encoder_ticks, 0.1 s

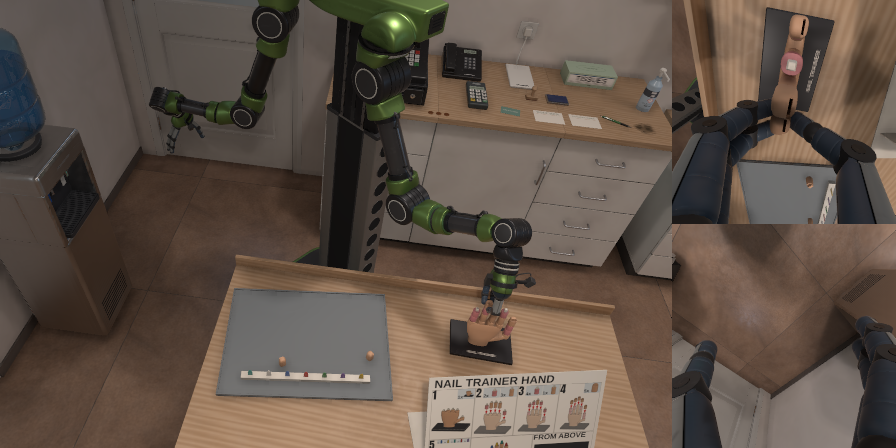R joints 59 12 79 -36 -111 -66, 248 -611 864, 0 0 -100, 100 0 0, 126, tips 0 -75 146, 12 74 147, -12 74 147. L joints 89 20 99 26 -93 140, 130 740 1045, -5 -5 -100, 75 66 -7, 8, tips 0 12 144, 12 -13 146, -12 -13 146. Torso joints 735. Base. Camera 1062 1015 2182, -52 -48 -71, -72 69 6
2715,2183,2949,1640,790,1301,126,0,-75,146,12,74,147,-12,74,147,3062,2280,3171,2342,992,3639,8,0,12,144,12,-13,146,-12,-13,146,735,0,0,2048

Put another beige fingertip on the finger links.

2714,2183,2950,1640,790,1301,126,0,-75,146,12,74,147,-12,74,147,3062,2281,3171,2342,991,3639,0,0,9,143,12,-10,145,-12,-9,144,735,0,0,2048
